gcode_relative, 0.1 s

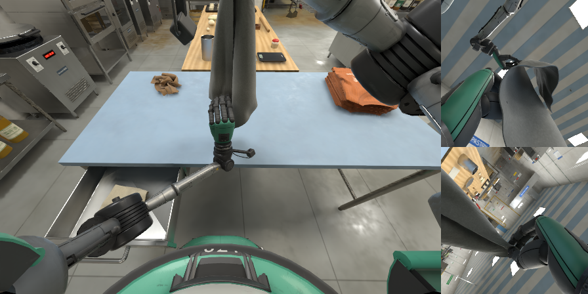R 526 -18 1364, 67 -74 3, 74 67 0, 0, tips 16 44 122, 21 58 125, 4 55 124, -13 53 122, -28 55 109. L 515 -18 1054, 86 6 51, 51 2 -86, 0, tips 15 -40 125, 20 -52 126, 3 -49 126, -13 -47 122, -27 -49 109. Base. Head 0 48. Camera 113 0 1333, 61 0 -80, 0 -100 0

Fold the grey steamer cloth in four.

G4 P0
